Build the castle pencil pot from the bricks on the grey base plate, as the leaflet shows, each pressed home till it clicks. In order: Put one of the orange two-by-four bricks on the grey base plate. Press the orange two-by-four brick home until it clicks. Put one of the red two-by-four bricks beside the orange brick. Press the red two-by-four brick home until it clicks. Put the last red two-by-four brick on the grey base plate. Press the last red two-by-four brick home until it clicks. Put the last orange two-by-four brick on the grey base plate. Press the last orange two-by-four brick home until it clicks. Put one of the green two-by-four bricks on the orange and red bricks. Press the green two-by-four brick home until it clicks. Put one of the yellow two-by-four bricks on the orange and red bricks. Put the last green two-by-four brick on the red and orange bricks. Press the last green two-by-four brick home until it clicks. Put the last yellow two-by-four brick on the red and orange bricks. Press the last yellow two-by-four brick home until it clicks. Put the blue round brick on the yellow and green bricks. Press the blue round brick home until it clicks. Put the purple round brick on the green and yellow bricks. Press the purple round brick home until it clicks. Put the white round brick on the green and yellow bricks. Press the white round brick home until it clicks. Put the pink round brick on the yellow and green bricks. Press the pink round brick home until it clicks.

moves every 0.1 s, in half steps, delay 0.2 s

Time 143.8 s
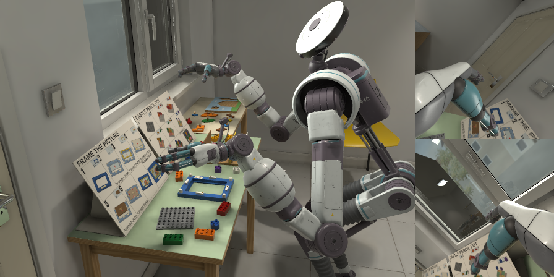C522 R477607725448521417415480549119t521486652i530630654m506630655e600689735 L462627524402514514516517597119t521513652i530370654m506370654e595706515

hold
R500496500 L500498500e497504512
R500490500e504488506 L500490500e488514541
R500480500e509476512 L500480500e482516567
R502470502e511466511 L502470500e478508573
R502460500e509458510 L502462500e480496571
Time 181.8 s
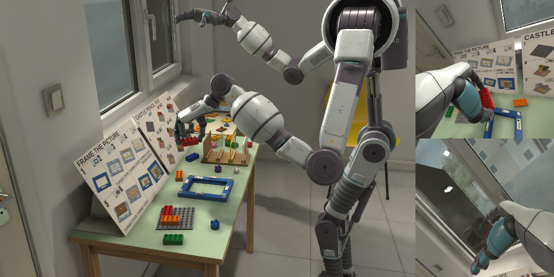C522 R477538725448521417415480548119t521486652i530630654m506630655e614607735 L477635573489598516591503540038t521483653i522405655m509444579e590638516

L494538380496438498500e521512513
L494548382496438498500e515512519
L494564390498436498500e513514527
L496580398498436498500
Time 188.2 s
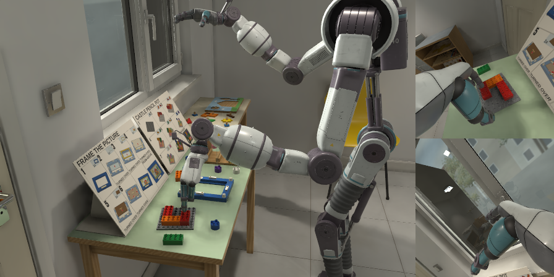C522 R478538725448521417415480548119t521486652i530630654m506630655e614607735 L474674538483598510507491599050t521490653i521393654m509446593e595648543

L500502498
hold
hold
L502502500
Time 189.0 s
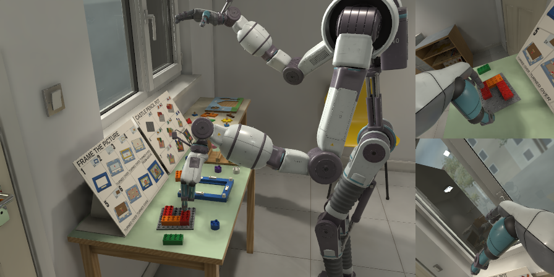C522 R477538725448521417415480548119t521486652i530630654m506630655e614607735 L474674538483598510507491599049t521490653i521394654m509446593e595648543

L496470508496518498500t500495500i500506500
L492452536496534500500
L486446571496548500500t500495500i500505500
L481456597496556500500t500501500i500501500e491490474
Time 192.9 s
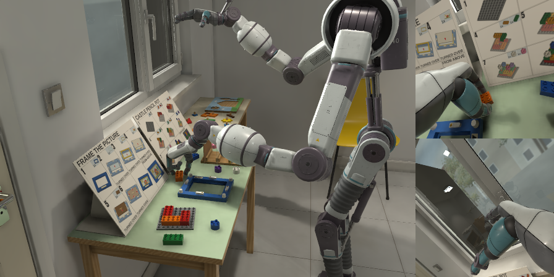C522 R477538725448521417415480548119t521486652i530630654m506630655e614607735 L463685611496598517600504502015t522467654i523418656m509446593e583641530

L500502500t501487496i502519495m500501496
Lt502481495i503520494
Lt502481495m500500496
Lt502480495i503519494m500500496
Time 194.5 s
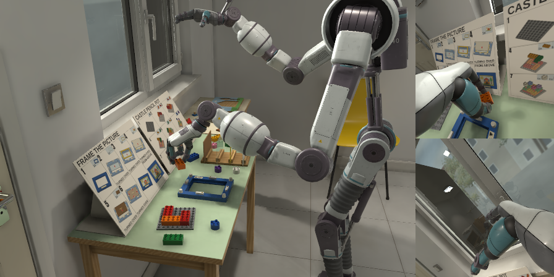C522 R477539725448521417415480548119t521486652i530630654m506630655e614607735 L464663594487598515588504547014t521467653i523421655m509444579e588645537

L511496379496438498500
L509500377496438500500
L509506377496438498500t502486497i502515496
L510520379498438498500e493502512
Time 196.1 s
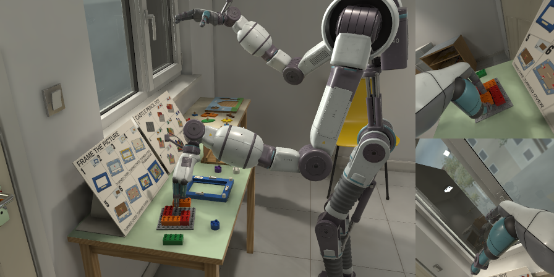C522 R477538725448521417415480548119t521486652i530630654m506630655e614607735 L467676539482598496505504600014t522467653i523421655m509444578e589647547

Lt502486497i502514496
L500504500500498500500t502487497i502513496
L502508498500496500500t502488497i502512496
L502512498500496500500i502512497
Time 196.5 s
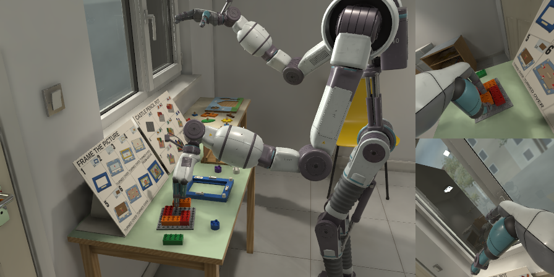C522 R477538725448521417415480548119t521486652i530630654m506630655e614607735 L467676539482598496504505600014t522467653i523421655m509444578e589647548

L500518498t501487497e500500498
L500520500500498500500t501484496i502515496e500500496
L500516496i502516495
L498512496
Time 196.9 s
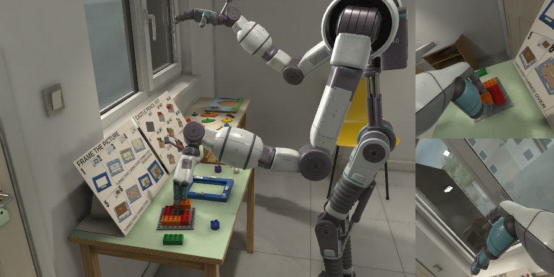C522 R477539725448521417415480548119t521486652i530630654m506630655e614607735 L467679539482598496502505600014t522467653i523420655m509444578e589647548

L498510498t501486497i502515496
L498510500
L498510500
L498508500
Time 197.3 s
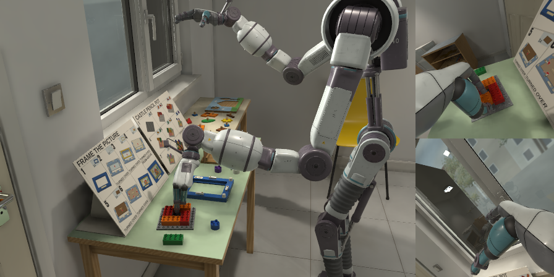C522 R477538725448521417415480548119t521486652i530630654m506630655e614607735 L466681538482598496502505600014t522467653i523421655m509444578e589648548

L500506500
L500506500t502486497i502513496
L500508500
L500508500t502487497
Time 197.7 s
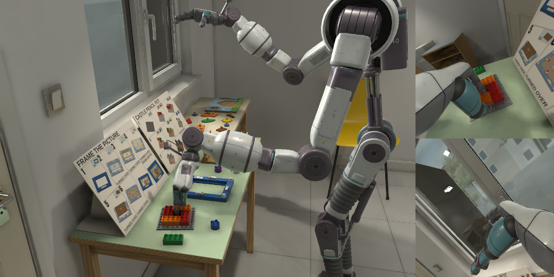C522 R477538725448521417415480548119t521486652i530630654m506630655e614607735 L466683538482598496502505600014t522467653i523421655m509444578e589648548

Lt502486497
Lt502484496i502515496
Lt502483496
Li502516495
L500506500t501492498i501508498
L500502500t500501500i500501500
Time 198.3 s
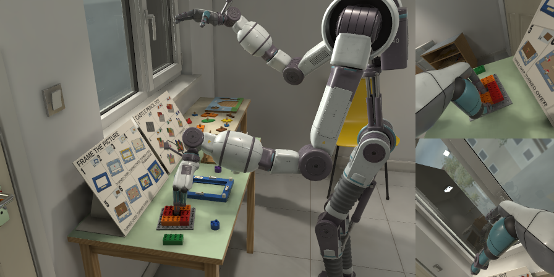C522 R477539725448521417415480548119t521486652i530630654m506630655e614607735 L466683538482598496502505600015t522467653i523421655m509444578e589648548

L500498500i500499500
Lt500501500
L500492500i500499500
L500480500t500501500
L500468500t500505500i499495500m500500501
L502464504502500500500t500508500i499491499m500501506
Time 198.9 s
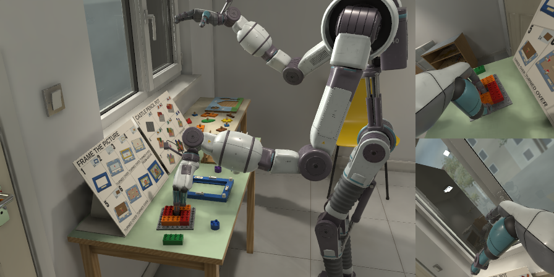C522 R477539725448521417415480548119t521486652i530630654m506630655e614607735 L466682538482598496502505600017t522469653i523419655m509444578e589648548

L509472514508502500500t500505500m500500507
L516484529516502499500t500501500m500500507
L522498537518502499500i500499500m500500507e517506515
L518506531516502499500m500501506
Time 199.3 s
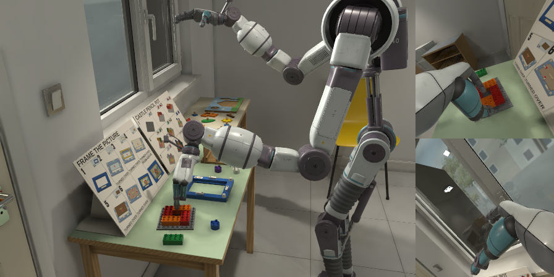C522 R477538725448521417415480548119t521486652i530630654m506630655e614607735 L467676540482598500503501600027t521475653i522411654m509445584e589648550

L511512519510502499500m500501506
L504518508m500500502
L502524502m500500502
L500528500
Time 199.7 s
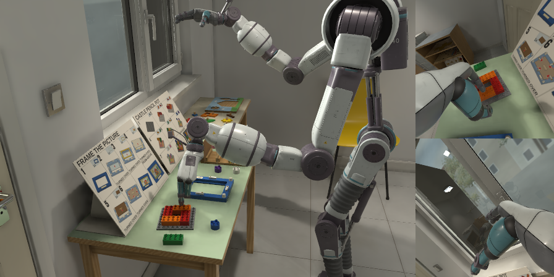C522 R477538725448521417415480548119t521486652i530630654m506630655e614607735 L471677546482598509504491600026t522474653i522410654m509446592e592649552

L500532500
L500542502
L500542502i500497501
Li499496502
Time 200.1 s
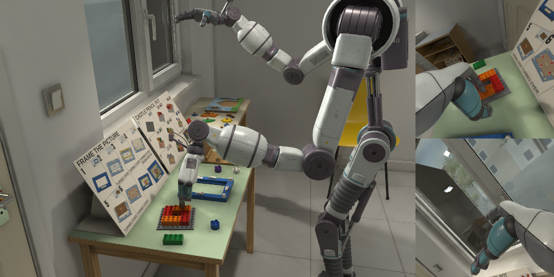C522 R478538725448521417415480548119t521486652i530630654m506630655e614607735 L471680545482598507503493600024t522474653i522413653m509446593e593649552

L500526506i499495502
L498504506i499493503
L498484504i498493502e496500498
L498468502i498494502e492498494
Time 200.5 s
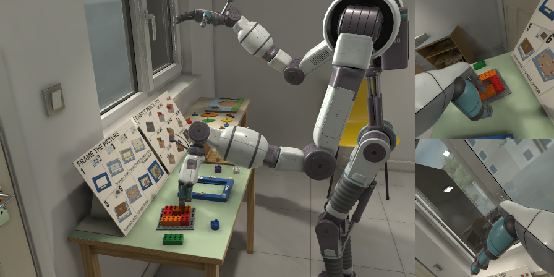C522 R478539725448521417415481548119t521486652i530630654m506630655e614607735 L471680546482598506504495600024t522474653i523413654m509446593e593649552

L500464500i499497500
Li500502499
hold
Li501503499
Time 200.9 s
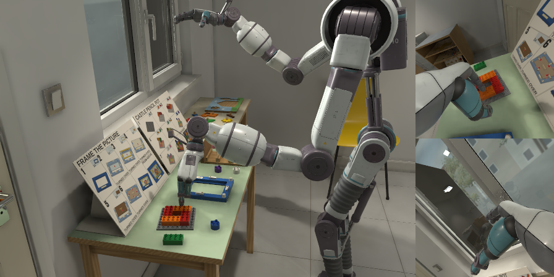C522 R477538725448521417415480548119t521486652i530630654m506630655e614607735 L471674546482598509504492600028t522474653i521407656m509446593e591649551

Li500501500
hold
L500496500500502500500t500502500i500498500
L500482498500508500500t500505500i500495500
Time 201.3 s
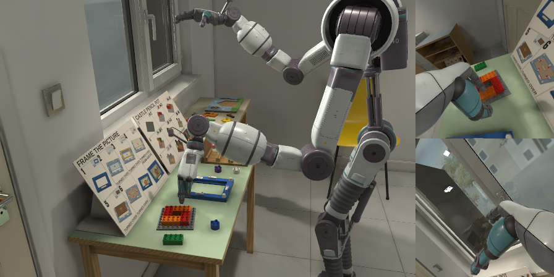C522 R477538725448521417415480548119t521486652i530630654m506630655e614607735 L471674546483598509504491600026t522474653i522410655m509446593e591649551

L498462496498518500500t500508500i500492499
L498428496498536500500i499494500
L500396498498552502500e500484428
L502378502500558502500e495478416
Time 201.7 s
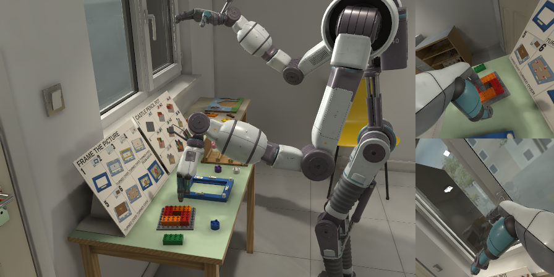C522 R477538725448521417415480548119t521486652i530630654m506630655e614607735 L470669546483598510513492599034t521480653i522404654m509446593e591648546

L505378510500560502500e490474420
L512390533500562502500e491478436
L519406561502564504500e494484454
L529440591502562502500e504492472
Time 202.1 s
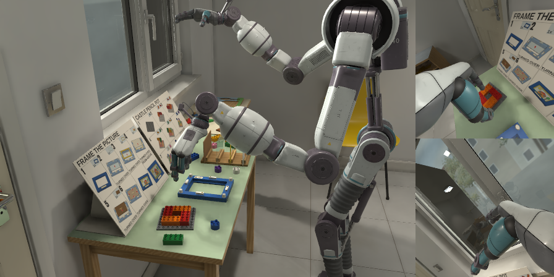C522 R477538725448521417415480548119t521486652i530630654m506630655e614607735 L471645547487598515551494586038t521482653i521402655m509446593e589643531

L536470608502562502500e513498481
L538490616502562502500e519500487
L540500616504562502500e517502489
L538500618506562502500e512500491
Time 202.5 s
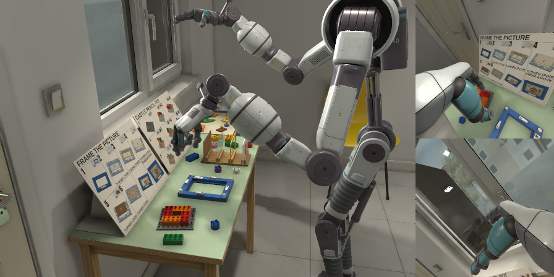C522 R477538725448521417415480548119t521486652i530630654m506630655e614607735 L478634566492598519583496556038t521482653i521402655m509446593e591642526

L538502618506562502500e504498492
L539502620506562502500
L538502618506562502500
L538502618506562502500
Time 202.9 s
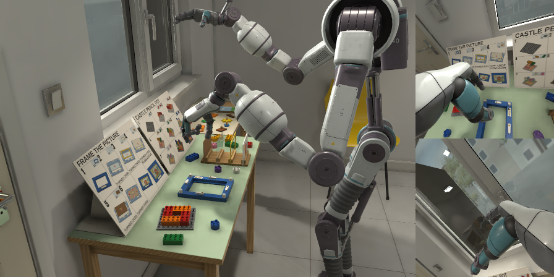C522 R477538725448521417415480548119t521486652i530630654m506630655e614607735 L487634590500598522599497515038t521482653i521402655m509446593e591641524

L536500618506562500500
L537502620506560500500
L537500620506560500500
L539500620506562498500
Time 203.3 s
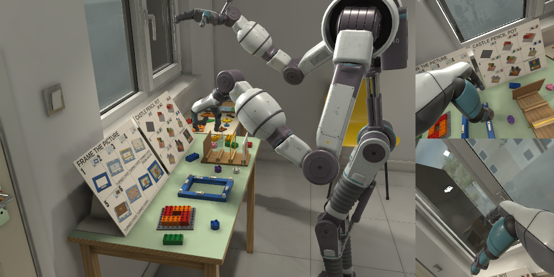C522 R477538725448521417415480548119t521486652i530630654m506630655e614607735 L496634614509597521596498472038t521482653i521402655m509446593e584640526

L537500620508562498500
L537500622508562498500
L537502622506560498500e443494563
L537500622506560498500e442492575
